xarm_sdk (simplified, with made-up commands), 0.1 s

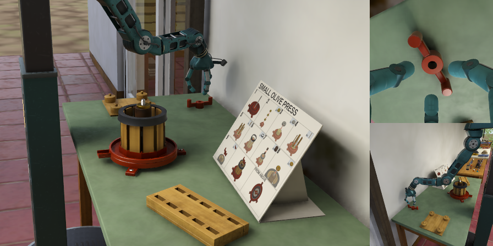R 550 196 80, 0 0 -100, -81 -59 0, 47, tips 0 -32 152, 28 16 152, -27 16 152. Base. Camera -219 -1804 723, 31 88 -35, 95 -32 3
arm.set_servo_cartesian([549.6, 196.0, 80.2, -179.9, -0.3, -54.1])
arm.set_gripper_position(272)
arm.move_thumb(0.0, -32.0, 152.4)
arm.move_index(27.8, 16.0, 152.2)
arm.move_middle(-27.5, 15.9, 152.1)
base.move(0.0, 0.0, 0.0)

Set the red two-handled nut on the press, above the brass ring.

arm.set_servo_cartesian([552.2, 196.0, 78.4, -180.1, -0.3, -54.1])
arm.set_gripper_position(275)
arm.move_thumb(0.0, -32.2, 152.4)
arm.move_index(28.5, 16.3, 152.4)
arm.move_middle(-27.6, 16.3, 152.2)
